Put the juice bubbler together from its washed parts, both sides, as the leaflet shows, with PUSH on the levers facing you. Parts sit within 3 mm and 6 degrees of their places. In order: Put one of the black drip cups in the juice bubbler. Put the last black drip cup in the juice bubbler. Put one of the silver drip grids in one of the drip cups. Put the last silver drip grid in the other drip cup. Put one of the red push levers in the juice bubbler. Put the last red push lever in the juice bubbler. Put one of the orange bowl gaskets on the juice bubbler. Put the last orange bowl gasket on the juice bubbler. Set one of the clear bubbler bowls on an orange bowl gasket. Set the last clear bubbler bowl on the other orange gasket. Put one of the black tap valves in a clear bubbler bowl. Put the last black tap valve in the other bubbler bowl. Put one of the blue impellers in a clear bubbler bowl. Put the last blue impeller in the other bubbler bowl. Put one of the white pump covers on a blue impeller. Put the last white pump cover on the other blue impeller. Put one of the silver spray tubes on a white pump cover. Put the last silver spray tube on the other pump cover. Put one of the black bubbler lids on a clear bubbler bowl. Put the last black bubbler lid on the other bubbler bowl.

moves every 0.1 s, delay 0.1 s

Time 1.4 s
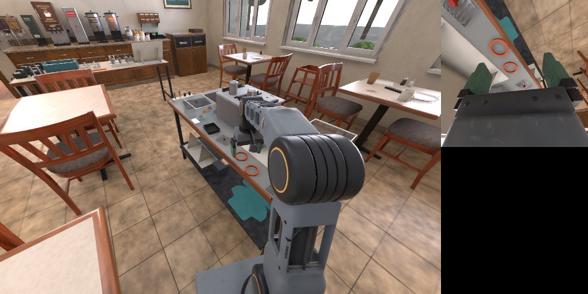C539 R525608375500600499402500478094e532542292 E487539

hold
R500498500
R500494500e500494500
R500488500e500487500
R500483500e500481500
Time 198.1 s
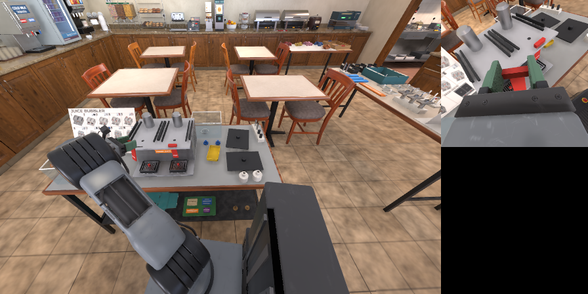C542 R397620396549522584586500449045e429562311 E417543

R495493517506482497500
R494493517506482498500
R494492516507483498500
R494493516507483498500
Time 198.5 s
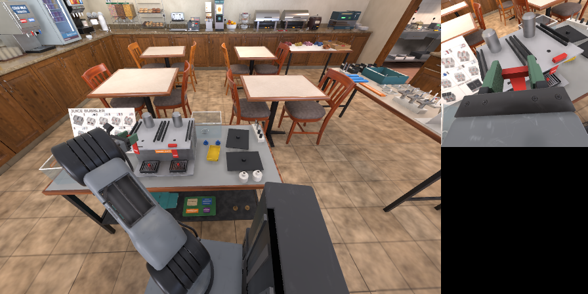C542 R395618402529513595596500471045e433560312 E417543

R494494516507482499500
R495495516507483500500
R495499513505486500500
R496504509504490500500
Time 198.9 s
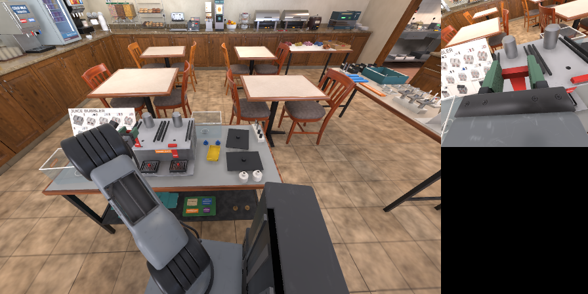C542 R392616410503502600600500497045e437559315 E417543

R498504504502494500500
hold
hold
hold
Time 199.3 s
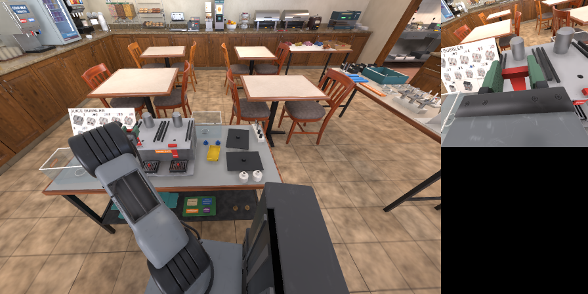C542 R392617411497501600600500503045e437559316 E417543

R500501500501500500500
R500504500
R501512500
R501519500
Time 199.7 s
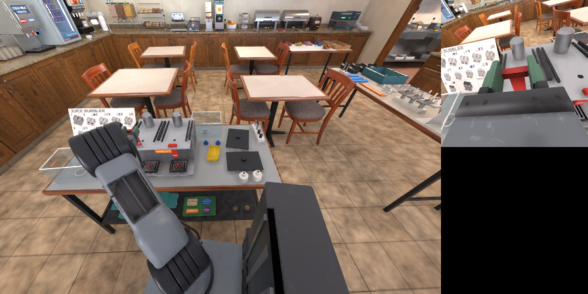C542 R392619411497500600600500503045e436561317 E417543

R500523500
R499523501
R500522500
R500523500
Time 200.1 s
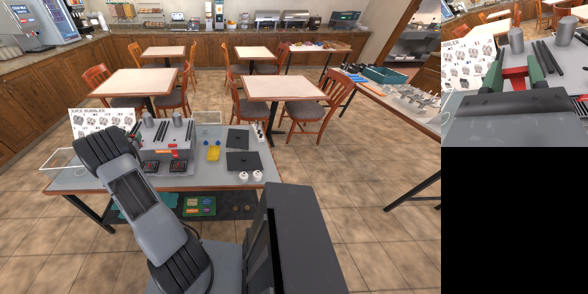C542 R392628411497500600600500503045e433566320 E417543

R500523500
R500523500
R500521500
R500517500
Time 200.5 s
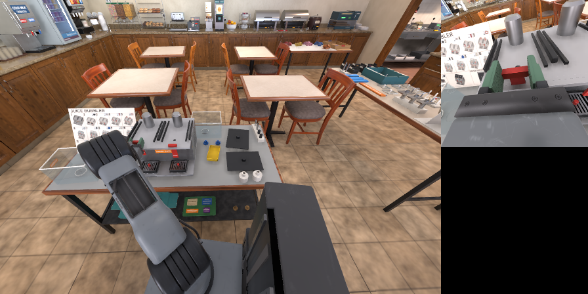C542 R392638411497500600600500503045e430572323 E417543

R500510500
hold
hold
hold
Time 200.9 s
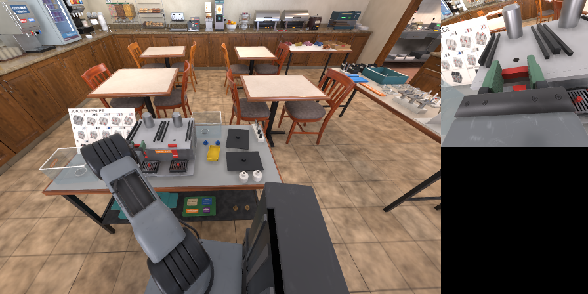C542 R392641411497500600600500503045e429574324 E417543

R500500500500500500510
hold
hold
hold
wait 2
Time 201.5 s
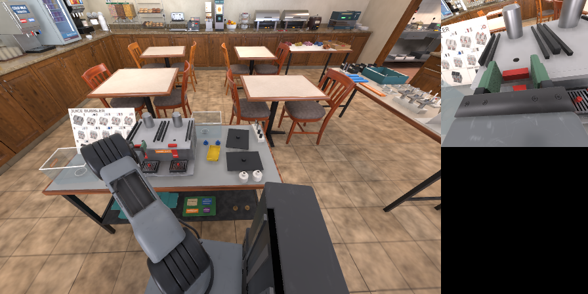C542 R392641411497500600600500503055e429574324 E417543

R500495500
R500487500
R502482498
R505483494500501500500
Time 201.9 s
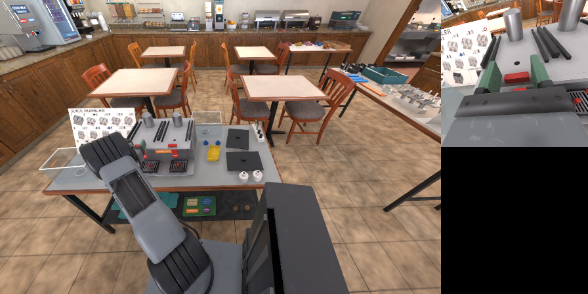C542 R392637411497500600600500503055e431570323 E417543

R511488485499503500500
R520495475498505500500
R528501468497506500500
R531506466497507500500
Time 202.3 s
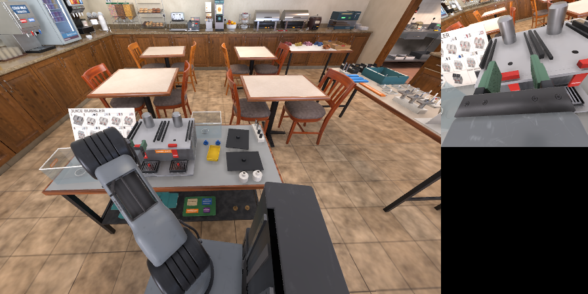C542 R400634401503502600600500497055e433563317 E417543

R532509466497507500495
R533509466496508500500
R533509467496508500500
R532509467497508500500
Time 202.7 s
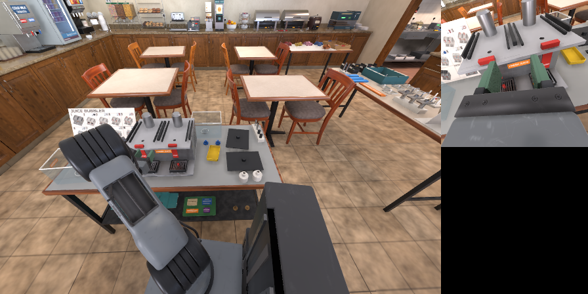C542 R414637386514508599599500486050e436558312 E417543

R529508471497507500500
R523507477497506501500
R515505485498505501500
hold
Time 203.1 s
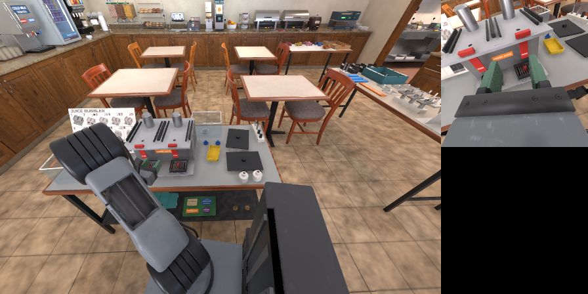C542 R424640376522512597598500478050e437555308 E417543

hold
R500500500
hold
B502500500
B508500499
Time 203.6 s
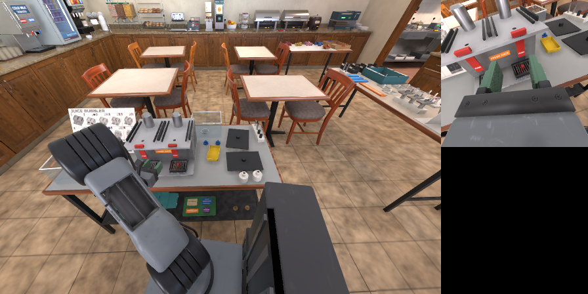C542 R424640376523512597597500477050e436555308 E417543

B516500499
B526500498
B534500497
B542500496
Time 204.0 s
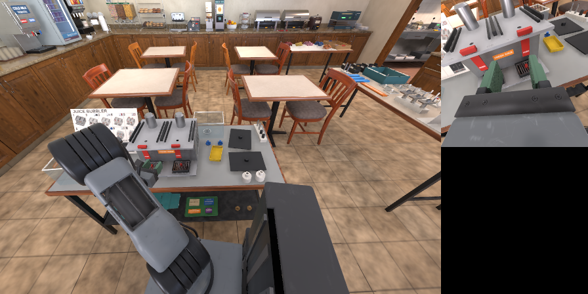C542 R424640376523512597597500477050e434555309 E417543

B549500495
B555500495
B560500494
B564499494
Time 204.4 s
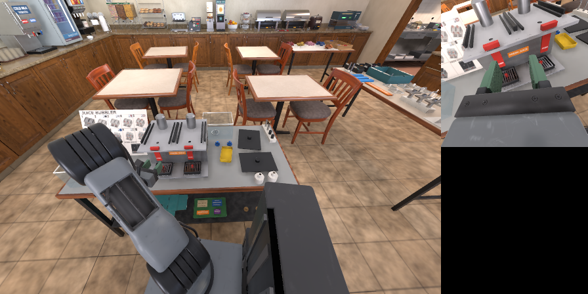C542 R424640376523512597597500477050e433555309 E417543

B568499493
B569500495
B571500496
B569500494
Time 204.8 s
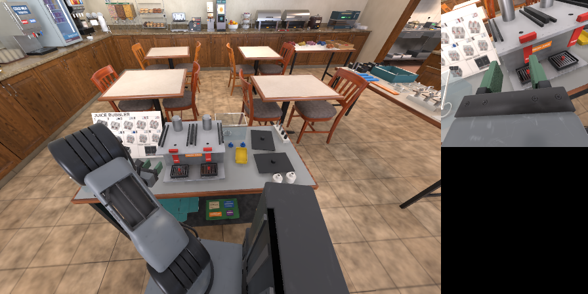C542 R424640376523512597597500477050e433555309 E417543

B568499493
B565499494
B561500495
B557500497
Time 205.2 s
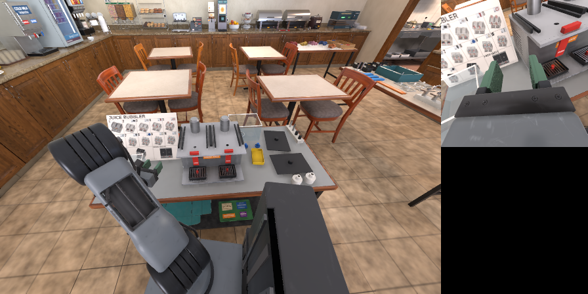C542 R424640376523512597597500477050e437555308 E417543

B551500496
B544500496
B536500497
B527500497
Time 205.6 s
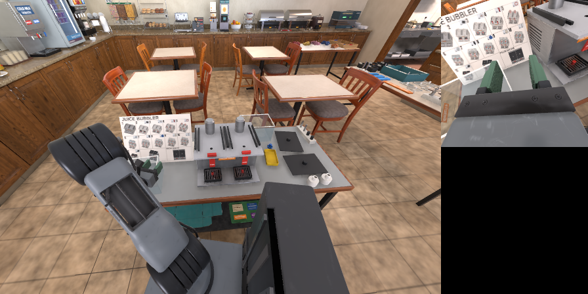C542 R424640376523512597597500477050e435555308 E417543

B519500498
B510500499
B505500501
B509500503
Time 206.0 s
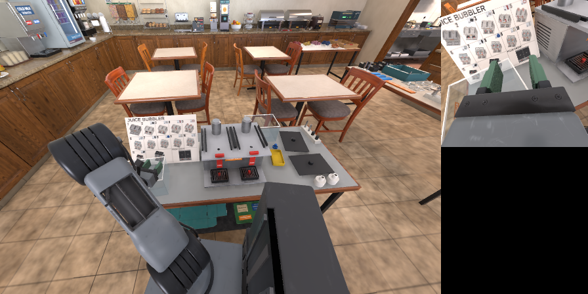C542 R424640376523512597597500477050e437555308 E417543

B518500507
B529500511
B538500514
B546501517
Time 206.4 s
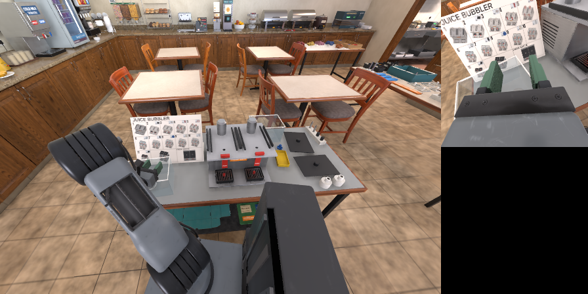C542 R424640376523512597597500477050e436555308 E417543

B553501520
B559501521
B563501521
B567501524
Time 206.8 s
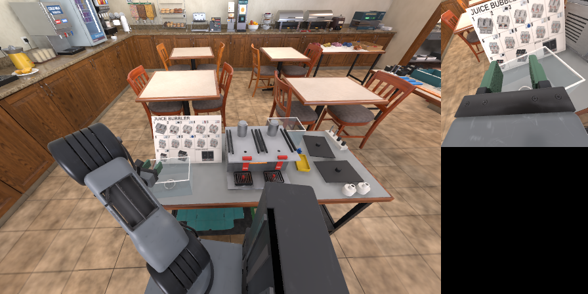C542 R424640376523512597597500477050e433555308 E417543

R499500499 B568501524
B569502524
B567502524
B564501521
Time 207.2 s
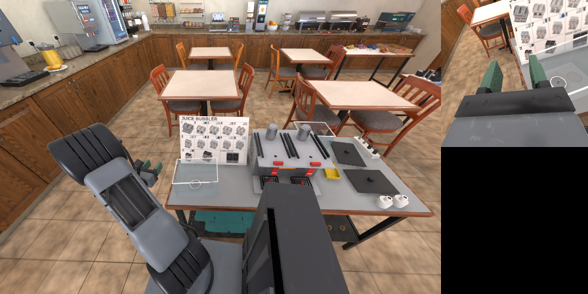C542 R424640376523512597597500477050e433555308 E417543

B559501518
B553501519
R501500500 B545501517
B537501512
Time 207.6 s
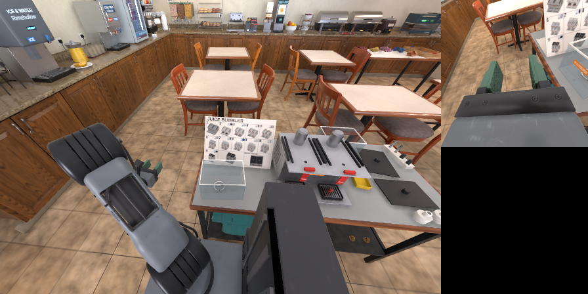C542 R424640376523512597597500477050e437555308 E417543

B529500509
B519500505
B509500503
hold
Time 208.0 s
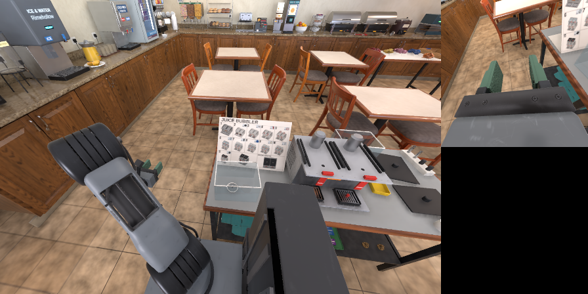C542 R425640376523512597597500477050e437555308 E417543

hold
hold
hold
B502500498
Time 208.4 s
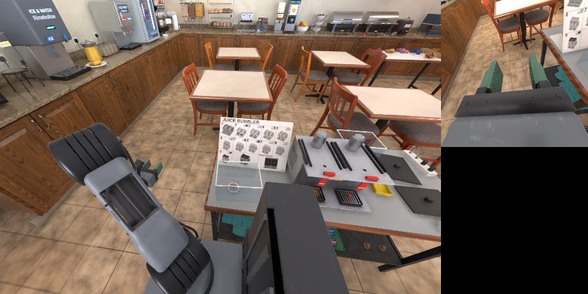C542 R424640376523512597597500477050e437555308 E417543

B506500494
B511500489
B517500483
B522500478
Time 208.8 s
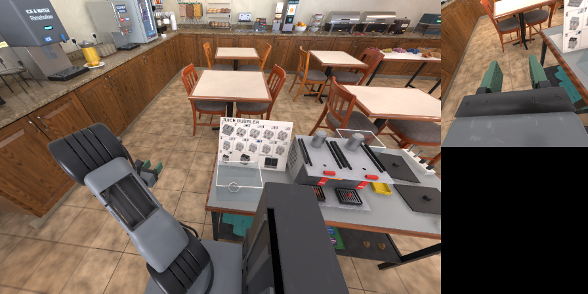C542 R424640376523512597597500477050e435555309 E417543

B527499473
B531499468
R500500501 B536499465
B541499462
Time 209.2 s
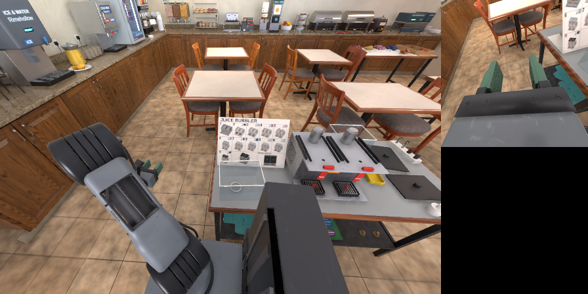C542 R424640376523512597597500477050e435555309 E417543

R500500500 B545498457
B549498452
B554497449
B557497446
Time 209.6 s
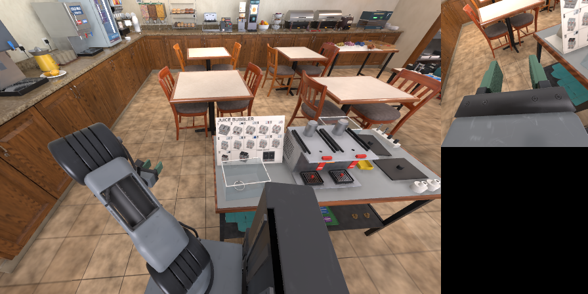C542 R424640376523512597597500477050e434555310 E417543

B560497443
R501500501 B562497441
B566496437
B568496435
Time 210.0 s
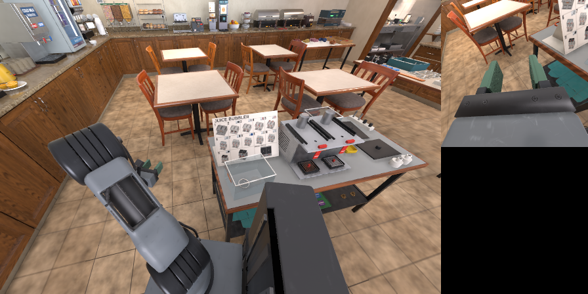C542 R425640376523512597597500477050e434555310 E417543

B570495434
B572495432
B573495431
B574495432
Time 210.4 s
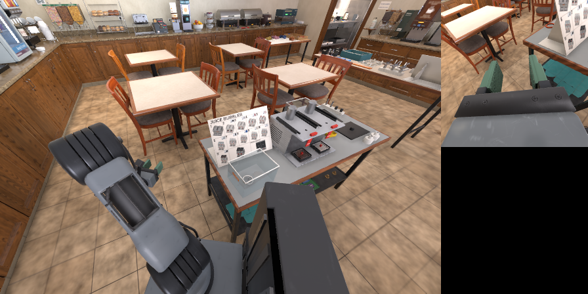C542 R425640376523512597597500477050e437555308 E417543

B574495430
B574495430
B575495429
B575495430
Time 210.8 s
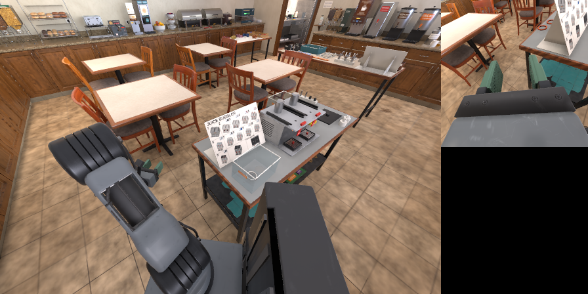C542 R425640376523512597597500477050e437555309 E417543

B574495430
B572495431
B570495434
B568495436
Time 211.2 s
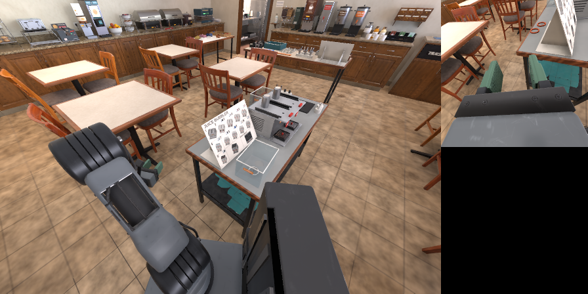C542 R425640376523512597597500477050e434555310 E417543

B567495438
B564496441
B561496444
B558496446
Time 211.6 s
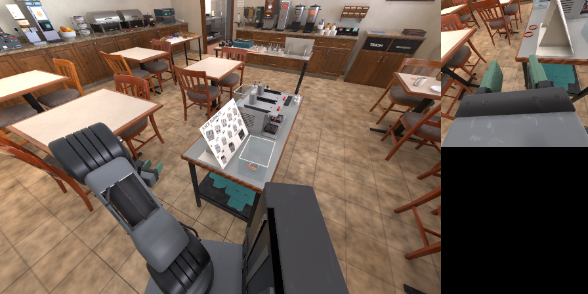C542 R425640376523512597597500477050e437555308 E417543

B554496449
R500500500 B550497454
B546497459
B542498464
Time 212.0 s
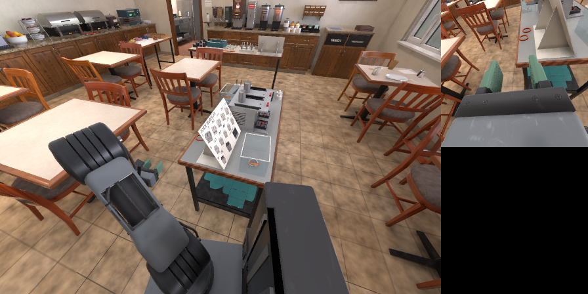C542 R425640376523512597597500477050e435555310 E417543

B537498468
R500500500 B533498473
B528499477
B523499484
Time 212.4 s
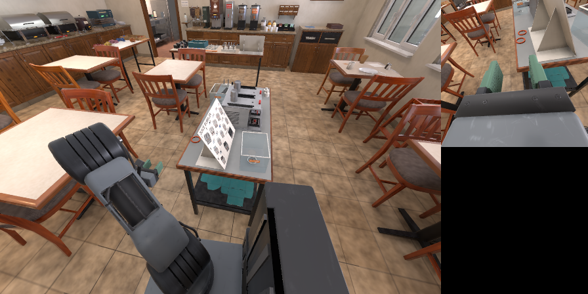C542 R425640376523512597597500477050e436555309 E417543

R500500499 B518499487
B513499490
B508499495
hold
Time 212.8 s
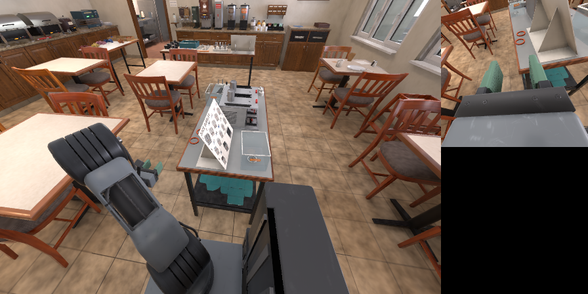C542 R424640376523512597597500477050e436555308 E417543

hold
hold
hold
B500500500
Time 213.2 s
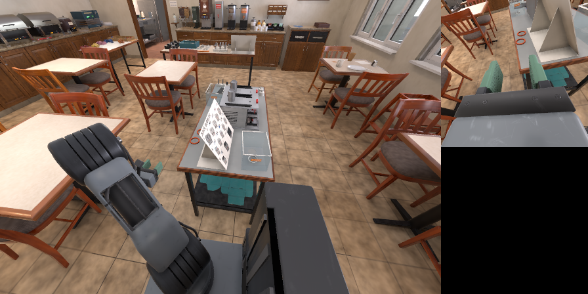C542 R424640376523512597597500477050e436555308 E417543

B501500499
B505500495
B511500489
B516500485
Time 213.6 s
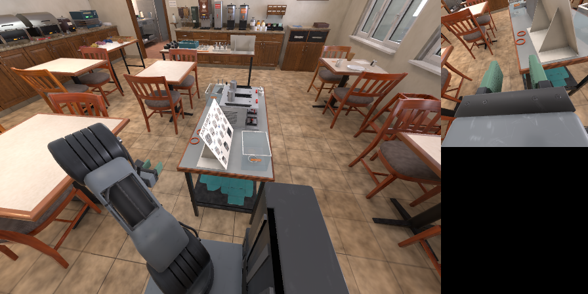C542 R424640376523512597597500477050e435555309 E417543

B521500482
B527500477
B532500473
B536499468
